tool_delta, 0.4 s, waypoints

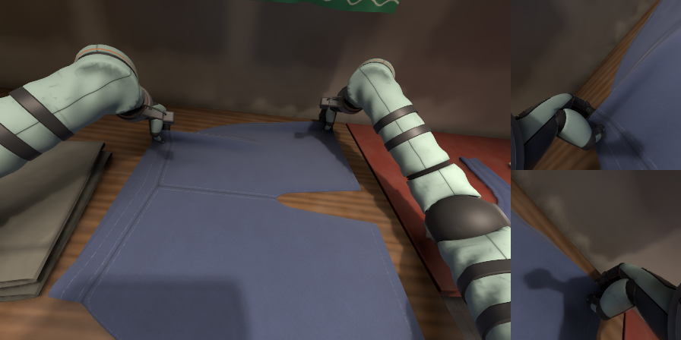R 233 320 518, 0 100 0, 0 0 100, 5, tips 15 37 99, 18 53 103, 4 57 104. L -181 320 403, 0 100 0, 0 0 -100, 6, tips 15 -37 99, 18 -54 103, 4 -57 103. Base. Head -14 17. Camera 1091, 8 69 71, 99 -12 0

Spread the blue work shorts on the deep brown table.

R500496501500500500534t497474506i500509502m500504502 L500503500500500500532t497526505i500493503m500496501 B500500500 E500501
